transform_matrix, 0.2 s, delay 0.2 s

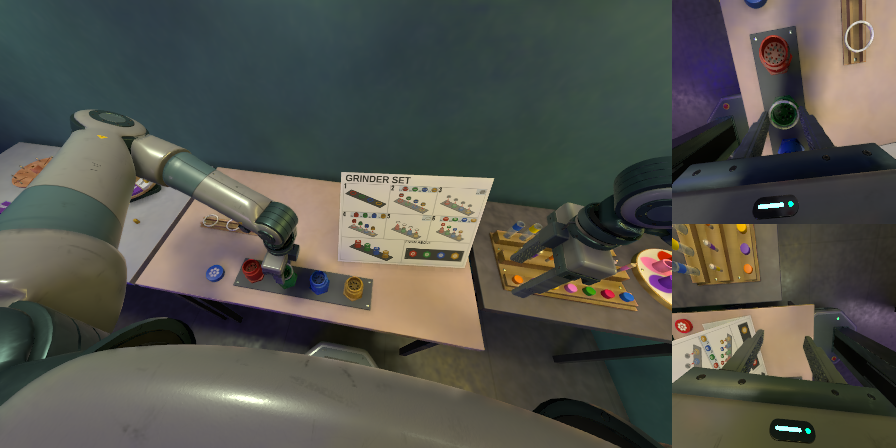R 383 -352 1052, 0 0 -100, -98 21 0, 74. L 366 215 882, 0 14 -99, 100 -1 0, 55. Base. Head 10 55. Camera 126 11 1517, 56 10 -82, 17 -98 0
right matrix: -0.211 -0.977 -0.003 0.383 -0.977 0.211 0.001 -0.352 -0.001 0.003 -1.000 1.052; gripper: 0.074
left matrix: 0.013 1.000 0.000 0.366 0.990 -0.013 0.139 0.215 0.139 -0.002 -0.990 0.882; gripper: 0.055
base: 0.000 0.000 0.000
head: 0.175 0.959

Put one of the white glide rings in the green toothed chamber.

right matrix: -0.211 -0.977 -0.002 0.383 -0.977 0.211 -0.001 -0.352 0.001 0.002 -1.000 1.052
left matrix: 0.013 1.000 0.005 0.366 0.997 -0.014 0.079 0.218 0.079 0.004 -0.997 0.876; gripper: 0.050
